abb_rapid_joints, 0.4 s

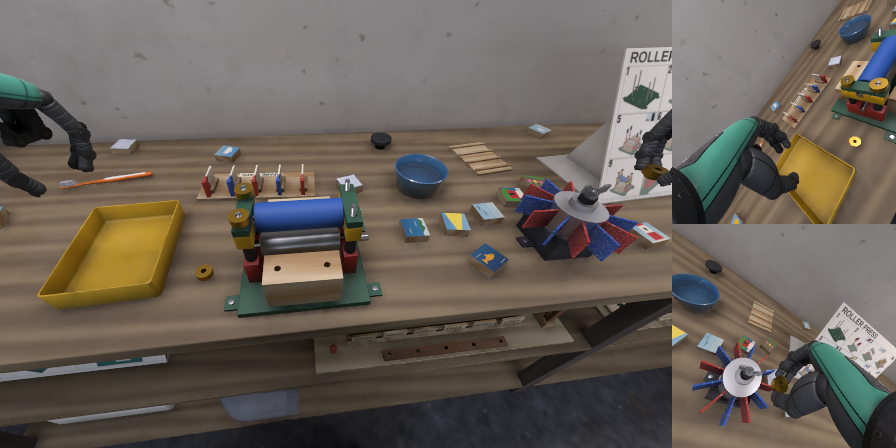R joints 111 103 -80 109 83 -74 17, 438 -514 177, 1 -1 -100, 98 -19 1, 18, tips 15 28 125, 23 62 125, 6 61 125, -10 43 56, -22 42 51. L joints 135 82 -103 118 96 -71 13, 472 280 197, -1 1 -100, -91 42 1, 37, tips 15 -20 124, 24 -72 125, 6 -73 125, -10 -40 66, -22 -39 60. Torso joints 204. Base. Head -7 36. Camera 162 -11 394, 69 -10 -71, -12 -99 2
T_ROB_R: MoveAbsJ [111.1,103.1,-80.4,109.0,83.0,-74.1,16.8], vmax, fine, tool0;
T_ROB_R: g_MoveTo 18.2;
T_ROB_R: Set_thumb [15.5,28.2,124.5];
T_ROB_R: Set_index [23.3,62.2,125.5];
T_ROB_R: Set_middle [6.0,60.7,125.3];
T_ROB_R: Set_ring [-10.1,43.2,55.8];
T_ROB_R: Set_little [-21.6,41.6,51.2];
T_ROB_L: MoveAbsJ [134.8,81.7,-103.1,118.3,96.2,-71.1,13.0], vmax, fine, tool0;
T_ROB_L: g_MoveTo 37.4;
T_ROB_L: Set_thumb [15.4,-20.2,124.2];
T_ROB_L: Set_index [24.3,-72.3,124.8];
T_ROB_L: Set_middle [6.1,-72.9,125.0];
T_ROB_L: Set_ring [-9.8,-40.4,66.0];
T_ROB_L: Set_little [-21.6,-38.7,59.7];
Set_torso [204.2];
Set_base [0.0,0.0,0.0];
Set_head [-7.0,35.6];

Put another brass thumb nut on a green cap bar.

T_ROB_R: MoveAbsJ [108.4,95.5,-76.7,122.5,79.7,-77.9,35.2], vmax, fine, tool0;
T_ROB_R: g_MoveTo 3.4;
T_ROB_R: Set_thumb [16.5,45.6,119.6];
T_ROB_R: Set_index [22.0,53.3,122.6];
T_ROB_R: Set_middle [6.3,52.6,122.0];
T_ROB_R: Set_ring [-10.0,42.8,55.7];
T_ROB_R: Set_little [-21.2,41.6,51.2];
T_ROB_L: Set_thumb [15.6,-20.3,123.8];
T_ROB_L: Set_index [24.1,-71.6,125.0];
T_ROB_L: Set_middle [6.1,-72.8,125.1];
T_ROB_L: Set_ring [-9.8,-40.4,66.1];
T_ROB_L: Set_little [-21.4,-38.6,59.6];
Set_head [-7.1,35.6];
